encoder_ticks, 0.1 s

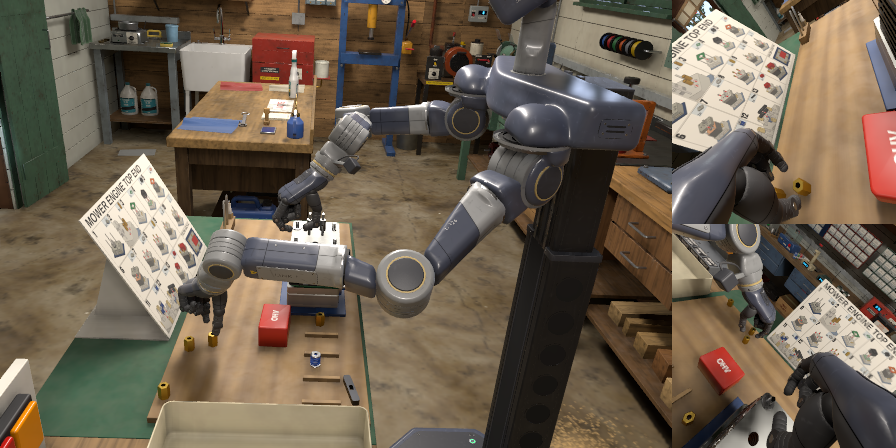R joints 20 79 -84 102 47 -79 65, 485 27 193, 0 5 -100, 95 30 1, 12, tips 18 27 107, 17 65 108, 7 45 64, -10 42 56, -22 42 51. L joints 30 62 -61 46 80 -66 -54, 645 193 64, 0 0 -100, -55 83 0, 18, tips 15 -23 124, 15 -70 125, 6 -44 74, -10 -40 66, -21 -39 60. Torso joints 641. Base. Camera 456 1158 722, -4 -91 -41, -100 2 6
2276,2945,1096,3211,2587,1151,2790,12,18,27,107,17,65,108,7,45,64,-10,42,56,-22,42,51,2390,2757,1359,2571,2955,1302,1430,18,15,-23,124,15,-70,125,6,-44,74,-10,-40,66,-21,-39,60,641,0,0,2048

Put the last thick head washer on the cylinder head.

2380,2975,1154,3254,2709,1167,2623,15,17,25,106,17,68,108,7,43,71,-10,41,62,-22,41,55,2390,2758,1358,2572,2955,1302,1431,19,15,-23,124,15,-70,125,6,-44,74,-10,-40,66,-21,-39,60,641,0,0,2048
